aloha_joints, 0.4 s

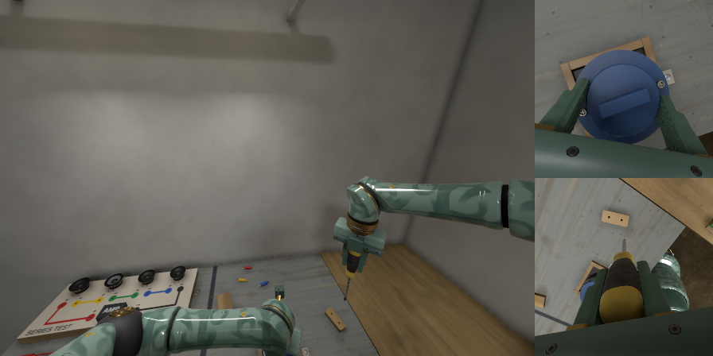R joints 114 19 -122 75 -91 85 -133, 553 -138 295, 3 -1 -100, -41 -91 0, 29. L joints 54 21 -82 100 60 -97 -83, 449 40 83, 38 -6 -92, -17 -99 -1, 71. Torso joints 409. Base. Camera 135 18 687, 92 18 -35, 20 -98 0
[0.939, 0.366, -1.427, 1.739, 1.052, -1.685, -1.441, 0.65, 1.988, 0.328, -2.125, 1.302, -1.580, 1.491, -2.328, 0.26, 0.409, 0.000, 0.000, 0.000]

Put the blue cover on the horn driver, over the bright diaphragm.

[0.925, 0.368, -1.439, 1.732, 1.016, -1.659, -1.452, 0.56, 1.988, 0.328, -2.125, 1.303, -1.580, 1.491, -2.328, 0.00, 0.409, 0.000, 0.000, 0.000]
